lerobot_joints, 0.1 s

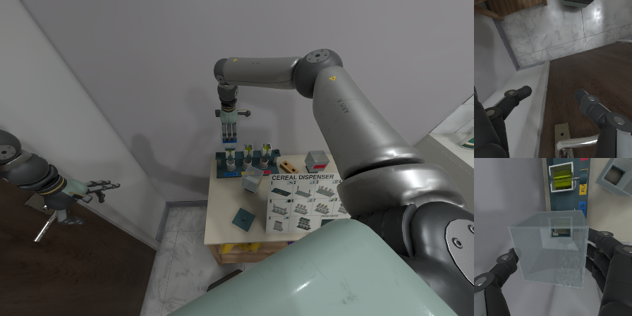R joints 105 25 -118 64 -69 10 -28, 716 -263 314, 21 -8 -97, -91 35 -23, 87, tips 0 -55 145, 23 49 146, 0 49 146, -23 49 146. L joints 107 48 -118 94 -74 10 92, 554 332 277, 0 0 -100, -74 68 0, 60, tips 0 40 145, 23 -103 129, 0 -38 147, -23 -102 129. Torso joints 835. Base. Head -25 48. Camera 128 -33 810, 60 -28 -75, -42 -91 0
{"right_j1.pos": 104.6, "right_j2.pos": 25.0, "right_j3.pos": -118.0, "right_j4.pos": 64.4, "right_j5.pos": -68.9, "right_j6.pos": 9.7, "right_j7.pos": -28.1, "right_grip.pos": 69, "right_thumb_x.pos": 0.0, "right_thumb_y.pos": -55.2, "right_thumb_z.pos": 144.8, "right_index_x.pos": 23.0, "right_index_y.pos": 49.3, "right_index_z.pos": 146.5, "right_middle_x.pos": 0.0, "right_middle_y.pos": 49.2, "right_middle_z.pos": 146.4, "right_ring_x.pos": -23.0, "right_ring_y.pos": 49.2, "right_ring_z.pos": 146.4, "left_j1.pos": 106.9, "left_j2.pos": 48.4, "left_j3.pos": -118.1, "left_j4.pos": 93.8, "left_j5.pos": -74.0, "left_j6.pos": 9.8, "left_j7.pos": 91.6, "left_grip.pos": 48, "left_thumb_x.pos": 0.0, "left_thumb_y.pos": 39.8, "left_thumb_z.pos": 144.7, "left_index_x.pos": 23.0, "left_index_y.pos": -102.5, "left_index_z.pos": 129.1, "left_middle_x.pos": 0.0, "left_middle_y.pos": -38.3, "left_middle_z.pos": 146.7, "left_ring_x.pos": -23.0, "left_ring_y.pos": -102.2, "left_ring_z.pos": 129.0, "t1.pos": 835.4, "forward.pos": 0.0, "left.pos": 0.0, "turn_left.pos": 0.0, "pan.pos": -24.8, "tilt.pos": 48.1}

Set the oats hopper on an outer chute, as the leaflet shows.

{"right_j1.pos": 104.0, "right_j2.pos": 24.6, "right_j3.pos": -118.2, "right_j4.pos": 63.3, "right_j5.pos": -68.8, "right_j6.pos": 10.3, "right_j7.pos": -28.6, "right_grip.pos": 57, "right_thumb_x.pos": 0.0, "right_thumb_y.pos": -33.2, "right_thumb_z.pos": 144.8, "right_index_x.pos": 23.0, "right_index_y.pos": 35.8, "right_index_z.pos": 146.4, "right_middle_x.pos": 0.0, "right_middle_y.pos": 35.6, "right_middle_z.pos": 146.2, "right_ring_x.pos": -23.0, "right_ring_y.pos": 35.7, "right_ring_z.pos": 146.3, "left_j1.pos": 106.9, "left_j2.pos": 48.4, "left_j3.pos": -118.1, "left_j4.pos": 93.8, "left_j5.pos": -74.0, "left_j6.pos": 9.9, "left_j7.pos": 91.6, "left_grip.pos": 49, "left_thumb_x.pos": 0.0, "left_thumb_y.pos": 40.1, "left_thumb_z.pos": 144.7, "left_index_x.pos": 23.0, "left_index_y.pos": -101.7, "left_index_z.pos": 129.9, "left_middle_x.pos": 0.0, "left_middle_y.pos": -38.6, "left_middle_z.pos": 146.7, "left_ring_x.pos": -23.0, "left_ring_y.pos": -102.2, "left_ring_z.pos": 129.0, "t1.pos": 835.4, "forward.pos": 0.0, "left.pos": 0.1, "turn_left.pos": 0.0, "pan.pos": -24.7, "tilt.pos": 48.1}
